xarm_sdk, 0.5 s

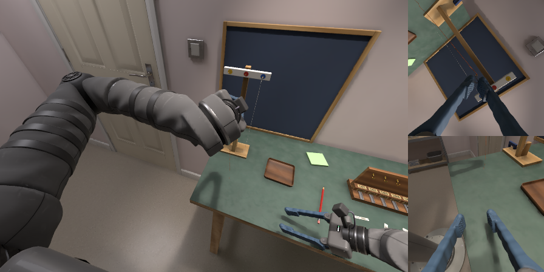R 387 -193 48, 30 75 -59, 95 -32 7, 46. L 534 39 368, 92 -11 -38, 36 64 68, 7. Camera 100 22 633, 71 19 -68, 26 -97 0
right.set_servo_cartesian([386.8, -193.0, 48.4, 173.1, -53.7, 77.1])
right.set_gripper_position(315)
left.set_servo_cartesian([533.9, 38.6, 367.5, 119.5, 38.7, 102.6])
left.set_gripper_position(46)

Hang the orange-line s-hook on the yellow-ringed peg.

right.set_servo_cartesian([386.9, -193.1, 48.3, 173.1, -53.7, 77.1])
left.set_servo_cartesian([601.0, 88.1, 432.4, 140.0, 73.3, 132.2])
left.set_gripper_position(48)
